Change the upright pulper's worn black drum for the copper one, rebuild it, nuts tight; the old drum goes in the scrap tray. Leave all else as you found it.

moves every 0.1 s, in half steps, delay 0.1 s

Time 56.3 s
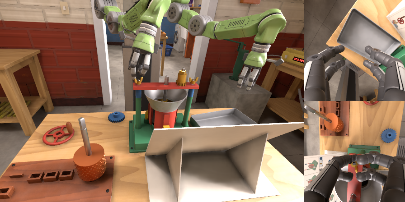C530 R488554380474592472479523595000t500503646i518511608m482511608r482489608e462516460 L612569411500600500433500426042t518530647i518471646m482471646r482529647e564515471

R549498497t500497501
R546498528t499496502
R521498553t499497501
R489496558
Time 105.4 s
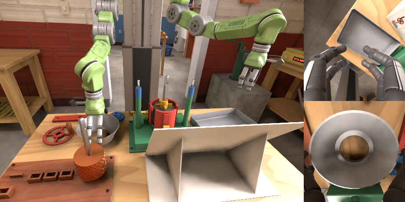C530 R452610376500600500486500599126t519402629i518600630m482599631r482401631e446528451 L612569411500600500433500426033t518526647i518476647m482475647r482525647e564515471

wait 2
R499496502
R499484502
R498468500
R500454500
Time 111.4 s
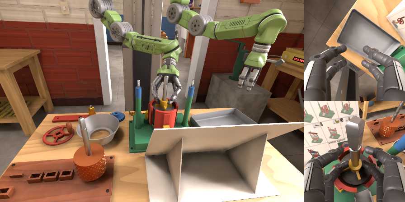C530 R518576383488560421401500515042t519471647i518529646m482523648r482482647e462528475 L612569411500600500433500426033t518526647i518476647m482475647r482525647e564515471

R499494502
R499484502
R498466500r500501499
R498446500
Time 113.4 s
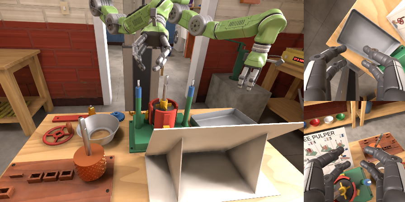C530 R499537366487561421401500516042t519471647i518529646m482521648r482483646e457519472 L612569411500600500433500426033t518526647i518476647m482475647r482525647e564515471

R420512432e487498478
R420512432
R421512434
R420510432
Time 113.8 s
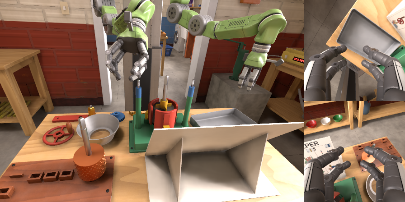C530 R483540351488560421401500516042t519471647i518529646m482521648r482483646e454519467 L612569411500600500433500426033t518526647i518476647m482475647r482525647e564514471

R423514434
R426518437
R436524445
R449530457
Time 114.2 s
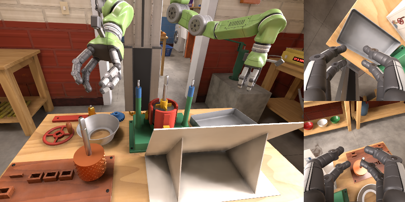C530 R466543336487560421401500516042t519471647i518529646m482521648r482483646e452519459 L612569411500600500433500426033t518526647i518476647m482475647r482525647e564514471

R465534473
R481534488
R493522497
hold
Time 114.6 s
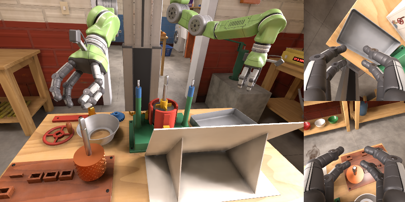C530 R458551329487560421401500516042t519471647i518529646m482521648r482483646e450520454 L612569411500600500433500426033t518526647i518476647m482475647r482525647e564514471

R499498502
hold
R499496502t500501500i500499500m500507498r500489500
R503484505t500499500i500501500m500509498r500487500
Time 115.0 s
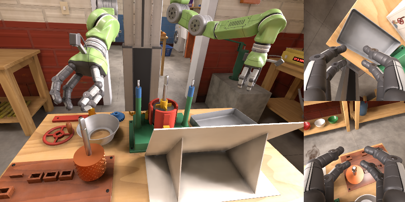C530 R458551329487560421401500516042t519471647i518529646m482521648r482483646e450520454 L612569411500600500433500426033t518526647i518476647m482475647r482525647e564514471

R511470512t500499500m500508499
R524466525m500504500
R540470540
R556476557
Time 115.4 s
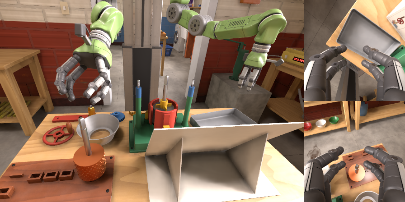C530 R462546333488560421401500516043t519470647i518530646m482529646r482471646e451519456 L612569411500600500433500426033t518526647i518476647m482475647r482525647e564514471

R571482567
R577486572
R579488574
R579488574
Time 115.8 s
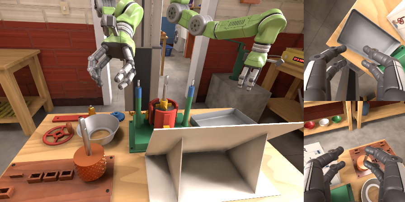C530 R478542347487560421401500516043t519470647i518530646m482529646r482470646e453520464 L612569411500600500433500426033t518526647i518476647m482475647r482525647e564514471

R579488574
R579488574
R579488574
R579488574
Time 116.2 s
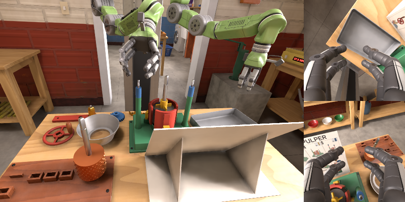C530 R495539363487560421401500516043t519470647i518530646m482529646r482470646e455520471 L612569411500600500433500426033t518526647i518476647m482475647r482525647e564514471

R577488572
R571492567
R561498558
R545510543
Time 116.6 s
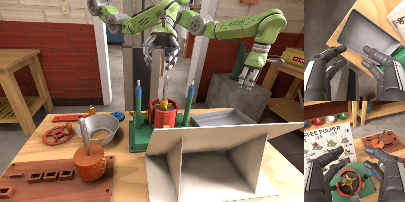C530 R511538378487560421401500516043t519470647i518530646m482529646r482470646e460518474 L612569411500600500433500426033t518526647i518476647m482475647r482525647e564514471

R532524531
R519542520
R509556512
R502570508
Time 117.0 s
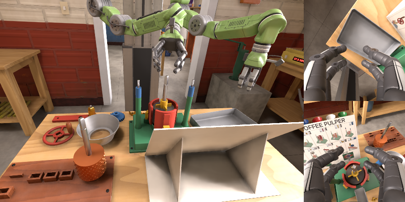C530 R518545383487560421401500516043t519470647i518530646m482529646r482470646e462519475 L612569411500600500433500426033t518526647i518476647m482475647r482525647e564514471

R499574502
R498578500
R499576502
R497574503
